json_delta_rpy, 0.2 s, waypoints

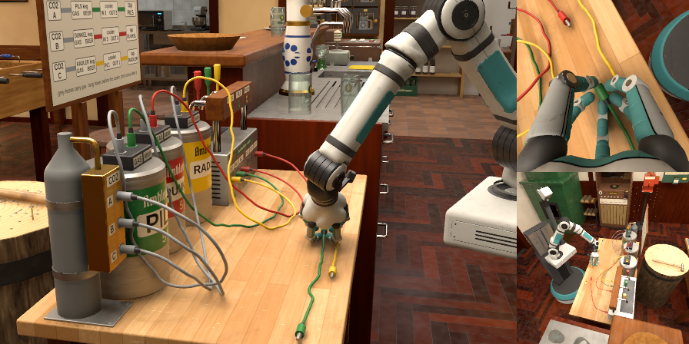R 453 205 21, 29 -57 -77, -36 68 -64, 26, tips 0 -25 146, 17 -6 145, 11 15 144, -12 15 144, -21 -7 145. Base. Camera -203 1411 547, 56 -79 -27, -82 -58 0

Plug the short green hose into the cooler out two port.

{"arm": {"position": {"x": -0.7, "y": 0.7, "z": -1.8}, "rotation": {"roll": -6.2, "pitch": -3.5, "yaw": 0.0}, "grip": 0.18, "thumb": {"thumb_x": 0.0, "thumb_y": 1.0, "thumb_z": -0.3}, "index": {"index_x": 0.6, "index_y": -0.6, "index_z": 0.6}, "middle": {"middle_x": 1.0, "middle_y": 1.8, "middle_z": 1.0}, "ring": {"ring_x": -0.9, "ring_y": 2.4, "ring_z": 1.3}, "little": {"little_x": 0.3, "little_y": 0.4, "little_z": 0.0}}, "base": {"forward": 0.1, "left": 0.2, "turn_left": 0.0}}
